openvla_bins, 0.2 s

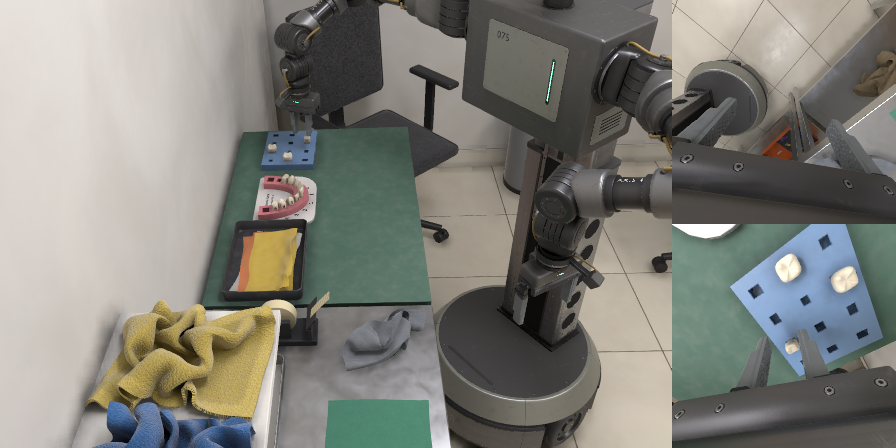R -101 -283 1962, 5 78 63, -93 -20 31, 33. L 406 161 1280, 5 77 63, -89 32 -33, 108. Base. Camera 1096, -5 -78 -63

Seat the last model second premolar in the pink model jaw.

131 118 141 127 113 116 76 128 128 128 128 128 128 250 128 128 128
